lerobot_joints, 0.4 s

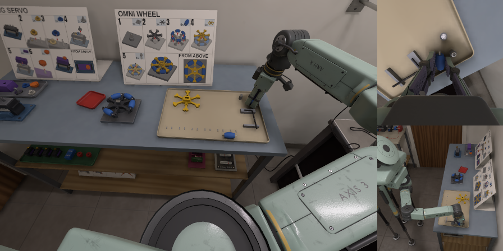R joints 63 106 -93 90 -69 80 139, 768 -138 29, 7 12 -99, 92 -40 2, 21. Torso joints 605. Base. Camera 230 16 488, 60 13 -79, 21 -98 0
{"j1.pos": 63.3, "j2.pos": 106.4, "j3.pos": -93.5, "j4.pos": 90.1, "j5.pos": -69.2, "j6.pos": 80.2, "j7.pos": 138.9, "grip.pos": 17, "t1.pos": 605.2, "forward.pos": 0.0, "left.pos": 0.0, "turn_left.pos": 0.0}

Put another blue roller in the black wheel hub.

{"j1.pos": 63.3, "j2.pos": 106.7, "j3.pos": -93.2, "j4.pos": 90.0, "j5.pos": -68.8, "j6.pos": 80.5, "j7.pos": 138.8, "grip.pos": 10, "t1.pos": 605.3, "forward.pos": 0.0, "left.pos": 0.1, "turn_left.pos": 0.0}
